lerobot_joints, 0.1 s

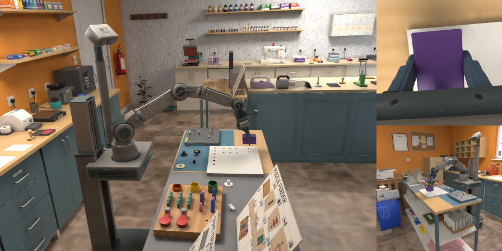R joints -26 57 -18 57 10 48 15, 776 212 108, 34 -1 -94, -2 -100 0, 58. Torso joints 533. Base. Camera 592 -1513 814, -10 94 -34, 99 9 -4
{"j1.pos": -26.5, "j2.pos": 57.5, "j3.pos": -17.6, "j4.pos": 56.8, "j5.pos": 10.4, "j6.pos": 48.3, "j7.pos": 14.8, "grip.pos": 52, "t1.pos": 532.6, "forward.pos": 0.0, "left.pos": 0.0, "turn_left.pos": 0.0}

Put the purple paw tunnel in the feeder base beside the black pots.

{"j1.pos": -24.8, "j2.pos": 52.1, "j3.pos": -17.3, "j4.pos": 61.1, "j5.pos": 10.0, "j6.pos": 49.2, "j7.pos": 12.1, "grip.pos": 43, "t1.pos": 532.5, "forward.pos": 0.0, "left.pos": 0.0, "turn_left.pos": 0.0}
